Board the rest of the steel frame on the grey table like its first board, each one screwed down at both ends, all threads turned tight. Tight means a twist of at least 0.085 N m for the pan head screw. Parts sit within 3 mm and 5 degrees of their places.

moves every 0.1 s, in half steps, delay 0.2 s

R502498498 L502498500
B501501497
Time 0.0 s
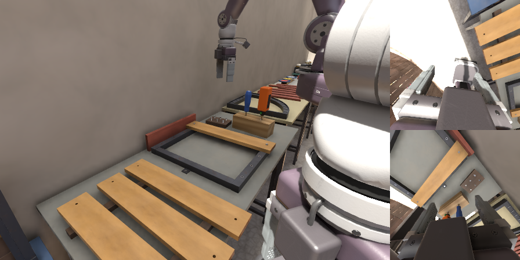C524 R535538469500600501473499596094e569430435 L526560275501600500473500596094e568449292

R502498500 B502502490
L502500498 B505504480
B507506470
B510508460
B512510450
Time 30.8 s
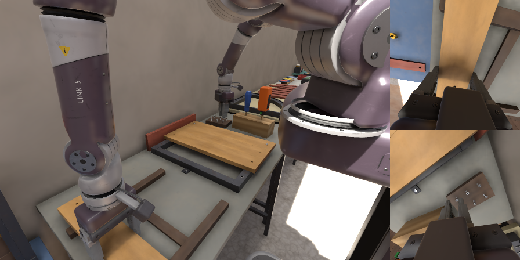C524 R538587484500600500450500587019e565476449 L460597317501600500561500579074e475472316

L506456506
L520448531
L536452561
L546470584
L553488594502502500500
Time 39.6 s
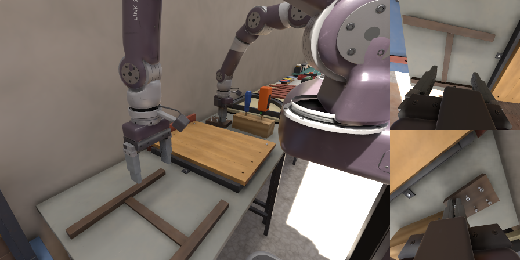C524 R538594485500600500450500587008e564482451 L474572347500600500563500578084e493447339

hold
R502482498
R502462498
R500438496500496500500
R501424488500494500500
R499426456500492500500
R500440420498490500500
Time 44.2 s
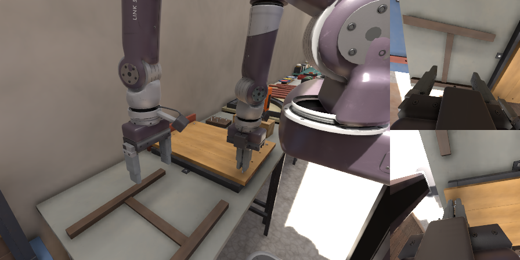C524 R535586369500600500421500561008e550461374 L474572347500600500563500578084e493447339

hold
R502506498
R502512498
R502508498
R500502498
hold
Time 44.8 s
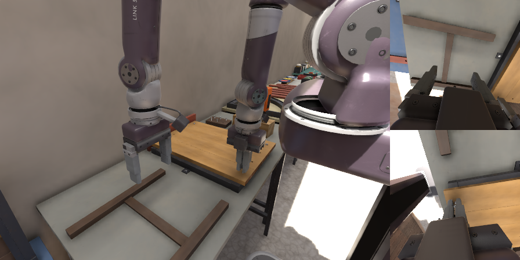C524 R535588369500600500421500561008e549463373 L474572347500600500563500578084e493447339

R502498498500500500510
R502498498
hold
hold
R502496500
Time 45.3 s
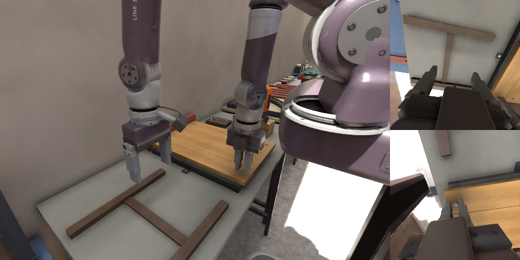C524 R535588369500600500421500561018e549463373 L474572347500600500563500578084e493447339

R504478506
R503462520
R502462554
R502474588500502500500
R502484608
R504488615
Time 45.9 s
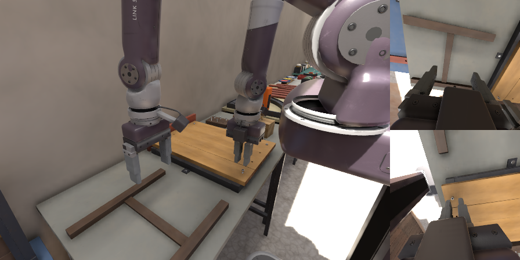C524 R535582376500600500421500561018e551456382 L474572347500600500563499578084e493447339

R504488615502502500500
R504488615502504500500
R504488615
R504488617502502500500
R502488616502502500500
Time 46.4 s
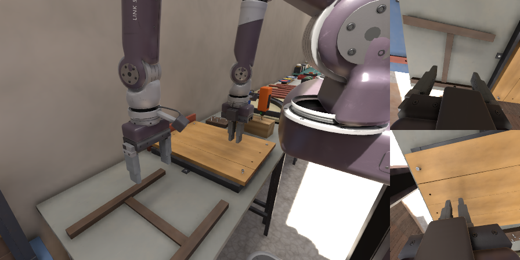C524 R535579406500600499422500563018e554454405 L474572347500600500563500578084e493447339

R502490614
R504490615502502500500
R504490617
R504492617502502500500
R506494617
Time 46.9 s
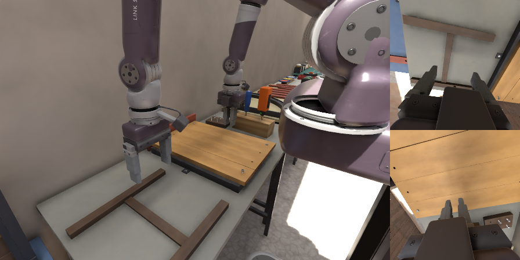C524 R536576436500600499423500564018e560455424 L474572347500600500563500578084e493447339

R506496617502502500500
R508496617502504500500
R510502615
R514510613502504500500
R522524608
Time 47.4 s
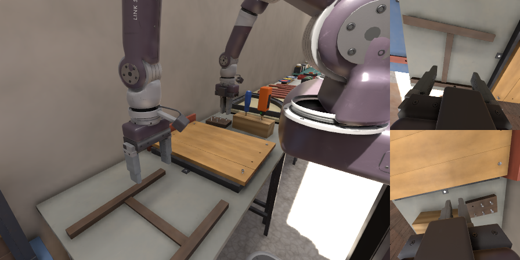C524 R537575467500600499425500566018e565461440 L474572347500600500563500578084e493447339

R529536598502504500500
R527548572
R521554550
R512546523
R504532506
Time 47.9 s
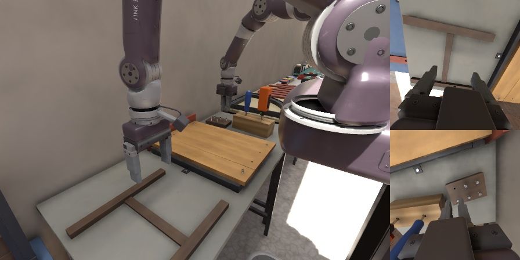C524 R543583491500600499426501568018e569476453 L474572347500600500563500578084e493447339

R500516500
hold
hold
hold
hold
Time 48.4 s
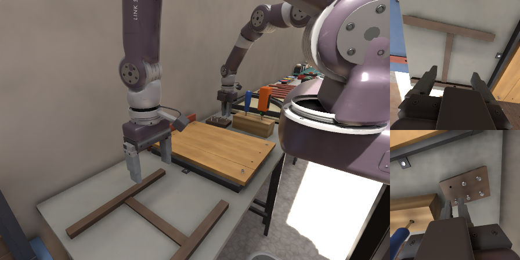C524 R544589493500600500426500568018e569480454 L474572347500600500563500578084e493447339

hold
R500498498
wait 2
R500498498
hold
R502500498
R502508498
R502518498
R500520498
R500516498
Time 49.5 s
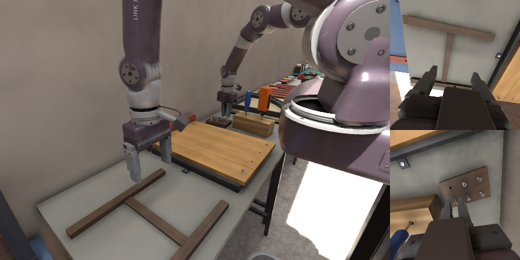C524 R544591493500600500426500568018e568482454 L474572347500600500563500578084e493447339

hold
R502502498
R502500498500500500482
hold
hold
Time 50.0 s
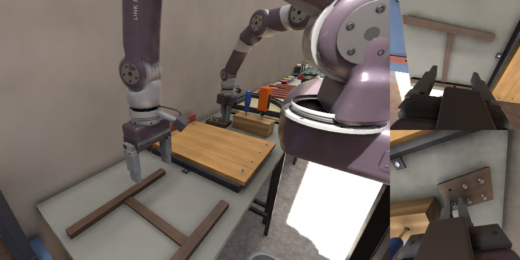C524 R543594493500600500426500568013e568484455 L474572347500600500563500578084e493447339

hold
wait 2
R502482498
R502462498
R500440496
R497426488
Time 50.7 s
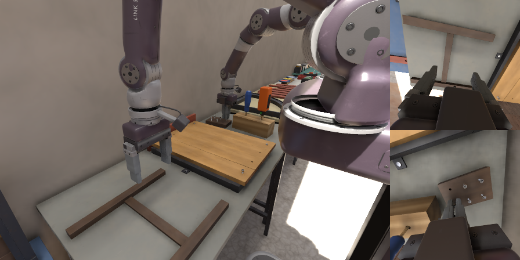C524 R544590493500600500426500568008e569481454 L474572347500600500563500578084e493447339

R489422463500498500500
R481430434500496498500
R482450409
R488468393498496500500
R498486388498496500500
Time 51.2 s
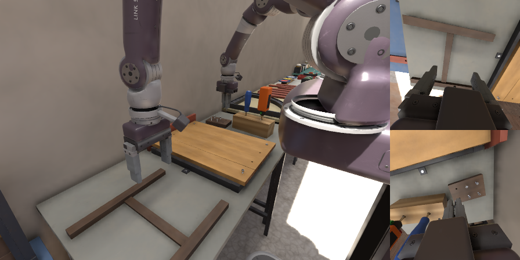C524 R540573481500600501425499567008e568463444 L474572347500600500563500578084e493447339

R504496386498496500500
R508502386
R508504386498498500500
R510506386498498500500
R512508387498498500500
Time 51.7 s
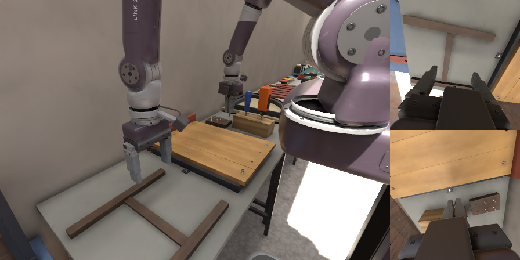C524 R540572451500600501424499565008e565453429 L474572347500600500563500578084e493447339

R514510389498498500500
R514510389498498500500
R514510387498496500500
R512510389
R514512389
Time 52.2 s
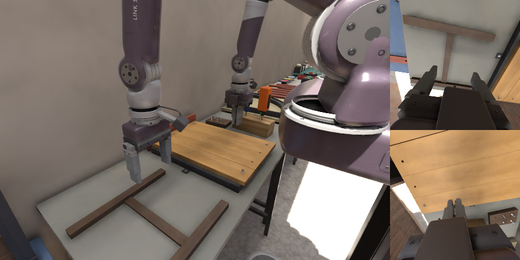C524 R543575422500600501422500563008e560451414 L474572347500600500563500578084e493447339

R514512389500498500500
R514512391500496500500
R514512395
R513516409
R511518431500498500500
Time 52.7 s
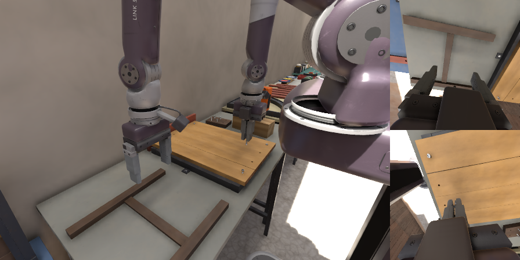C524 R545578393500600500421500561008e556452393 L474572347500600500563500578084e493447339

R507520460e481520461 Le502500500
R503520482
R500514494
hold
hold
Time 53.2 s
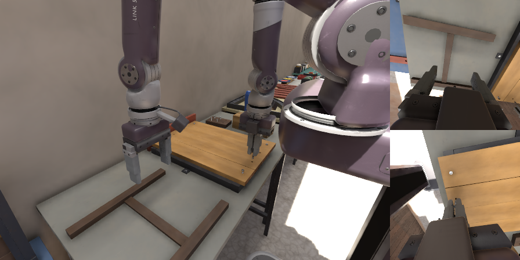C524 R547583383500600500421500561008e552457384 L474572347500600500563500578084e493447339

hold
hold
hold
R504500502
hold
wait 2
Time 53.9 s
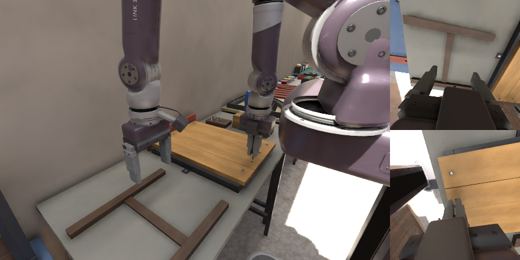C524 R547583383500600500420500561008e552457384 L474572347500600500563500578084e493447339

R502504502
R502510504
R502512502
R502510500
R502506500
R502506500
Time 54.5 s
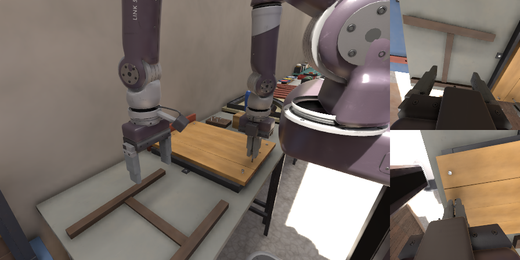C524 R547585384500600500420500561008e551459384 L474572347500600500563500578084e493447339

hold
hold
hold
R502506500
R502512498
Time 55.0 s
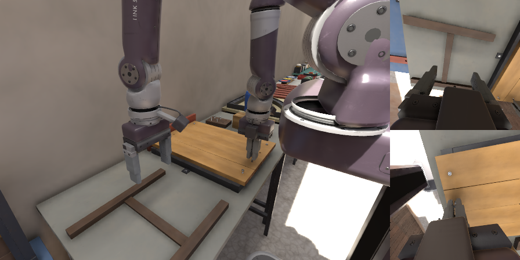C524 R547587384500600500420500561008e550460384 L474572347500600500563500578084e493447339

hold
R500502498500500502510
hold
hold
hold
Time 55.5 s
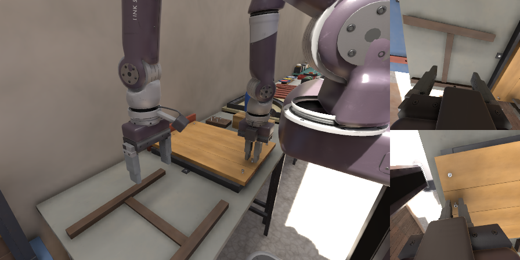C524 R546588383500600500420500561018e549462383 L474572347500600500563500578084e493447339

R502496500
R502480504
R499464514
R489466547e499468546 Le502500500
R480480579e485482575 Le504500500
R475492598500498500500e488496587
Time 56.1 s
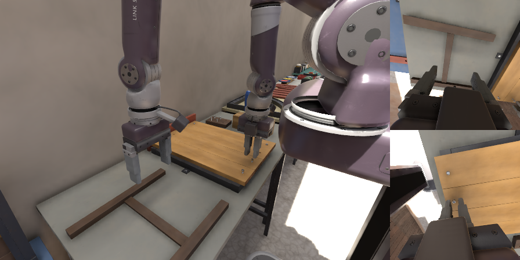C524 R545583388499600500420499561018e551456388 L474572347500600500563500578084e493447339

R474498604500498500500e502504590
R474500604500498500500e516508581 Le500502500
R477500603e521512578
R476498605e517510575
R478500607500498500500e513514573
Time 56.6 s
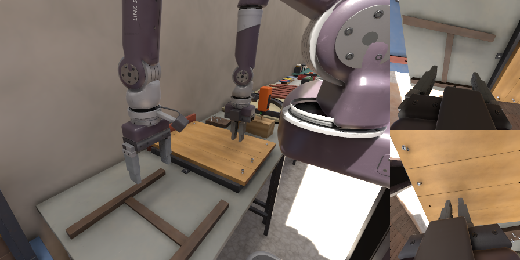C524 R538582414500600499420500559018e552457410 L474572347500600500563500578084e493448339

R480500609e513516567
R484500609502498500500
R486500609
R488500607
R492500608502498500500
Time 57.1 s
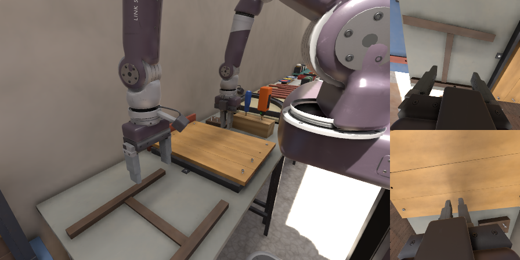C524 R533582443500600499419501558018e556461428 L474572347500600500563500578084e494448339

R494500610
R496500608
R498500608
R498500606502498502500
R497504600
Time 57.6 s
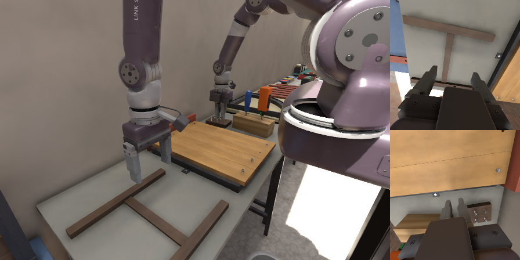C524 R531582471500600499418501557018e560469442 L474572347500600500563500578084e494448339

R498518580
R500530556
R500532528
R499526510
R502514500
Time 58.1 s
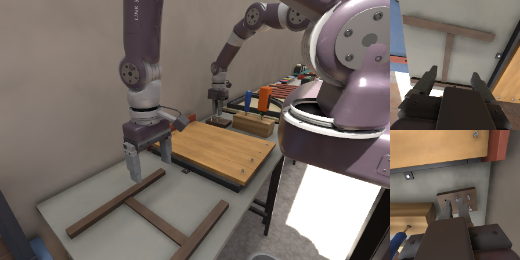C524 R531587489500600499418500557018e562481451 L474572347500600500563500578084e494448339

R502504498
hold
hold
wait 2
R500498496
hold
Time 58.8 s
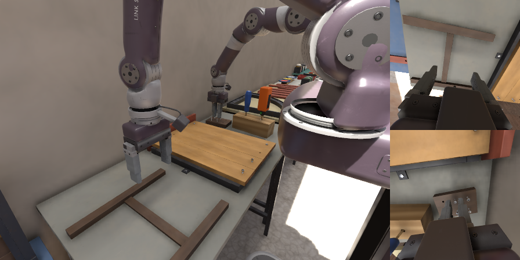C524 R531589490499600500418500557018e562483451 L474572347500600500563500578084e494448339

hold
hold
R502510498
R502520498
R502522498
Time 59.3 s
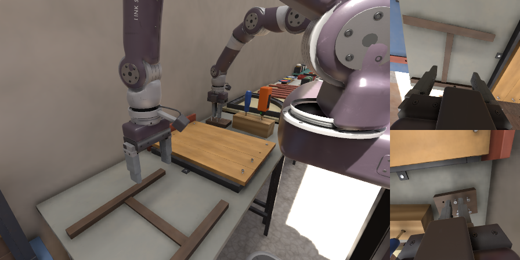C524 R531590489499600500418500557018e561483451 L474572347500600500563500578084e494448339

R502516498
R502508498
hold
hold
R500498500500500500482
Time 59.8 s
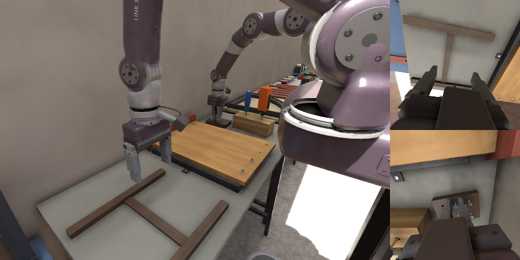C524 R531594489499600500418500557018e561487451 L474572347500600500563500578084e494448339

hold
R502498498
hold
hold
hold
R502480498
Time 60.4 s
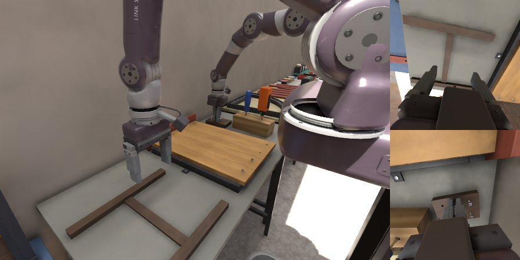C524 R531594489500600500418500557008e561487451 L474572347500600500563500578084e494448339

R500462498
R501438492
R503426480
R506442442
R511472405500502498500
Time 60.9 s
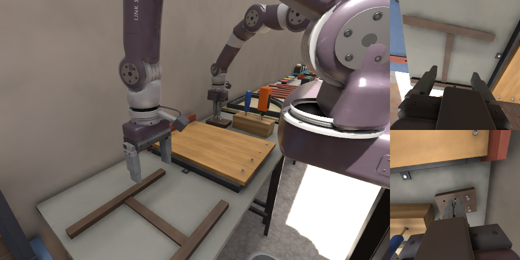C524 R531583488499600500418499557008e562476449 L474572347500600500563500578084e494448339

R516490387
R520496383
R526498384498502500500
R532500386
R538500388
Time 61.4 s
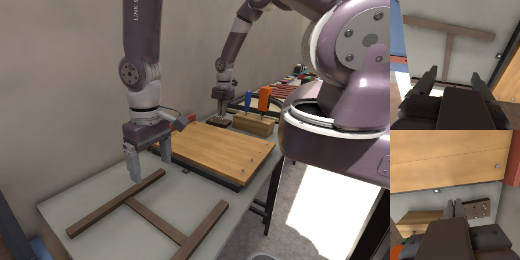C524 R535579460500600501419499558008e561462436 L474572347500600500563500578084e494448339

R542498389498502500500
R544498389e491474451
R546498389e488480449
R546498391e492486441
R548500393e495492435
